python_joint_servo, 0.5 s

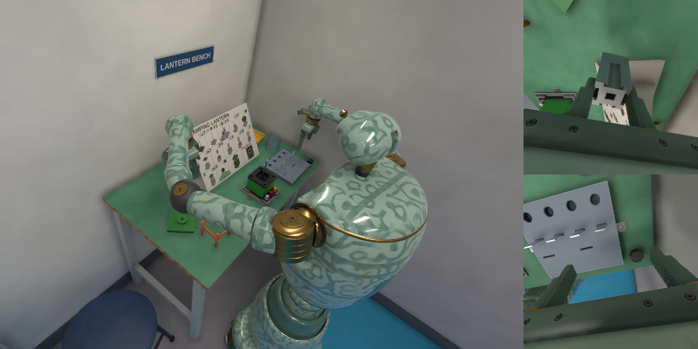R joints 79 59 -72 81 117 -111 41, 525 -422 144, 0 0 -100, 27 -96 0, 106. L joints 81 27 -63 62 117 -112 -24, 611 192 167, 0 -26 -97, 100 -2 0, 42. Torso joints 323. Base. Camera -92 611 923, 46 -57 -67, -63 -75 20
right.servo_j([1.384, 1.033, -1.254, 1.414, 2.035, -1.931, 0.710])
right.gripper.move(0.106)
left.servo_j([1.410, 0.477, -1.093, 1.085, 2.047, -1.962, -0.416])
left.gripper.move(0.042)
torso.move(0.323)
base.move(0.000, 0.000, 0.000)

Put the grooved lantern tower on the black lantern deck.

left.servo_j([1.595, 0.458, -1.169, 1.296, 2.248, -2.072, -0.003])
left.gripper.move(0.039)
